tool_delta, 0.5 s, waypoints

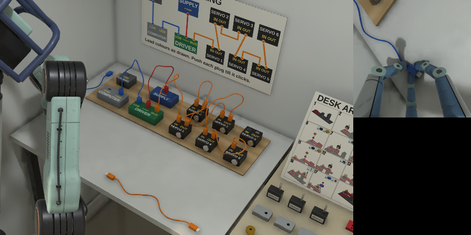R -350 1133 1349, 7 93 36, -20 37 -91, 22, tips 0 -23 147, 15 8 148, -17 7 149. Base. Camera 1152, 3 64 77, 100 -5 0

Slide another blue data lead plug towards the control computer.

R509506499499501501496t500501500i495499501m501501500 B500500500
